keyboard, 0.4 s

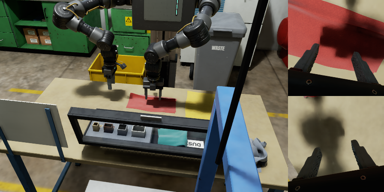R -191 790 1179, -1 100 -8, -15 -8 -98, 60. L 50 834 1113, 1 100 -1, 99 -1 -11, 66. Base. Camera 884, 0 60 80, 100 0 0

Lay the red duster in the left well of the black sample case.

R> a7 s2 i1 L> a4 f25 s1 i1 e3
